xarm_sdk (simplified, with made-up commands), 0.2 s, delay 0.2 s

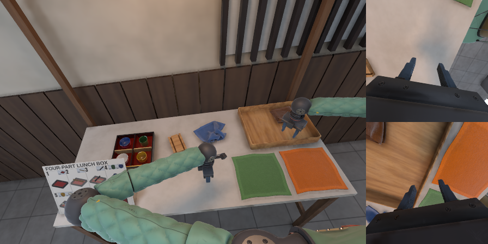R 730 -201 936, 0 0 -100, -80 -60 0, 57. L 524 299 928, 0 0 -100, -100 0 0, 55. Base. Camera 46 353 1878, 67 4 -74, -6 -99 -10
right.set_servo_cartesian([729.6, -201.2, 936.4, 180.0, 0.0, -53.1])
right.set_gripper_position(440)
left.set_servo_cartesian([523.9, 298.8, 927.7, 179.8, 0.1, -89.8])
left.set_gripper_position(426)
base.move(0.0, 0.0, 0.0)

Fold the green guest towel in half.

right.set_servo_cartesian([665.1, -158.5, 932.1, 179.9, 0.3, -68.9])
left.set_servo_cartesian([536.1, 212.4, 921.4, 179.8, -0.1, -89.8])
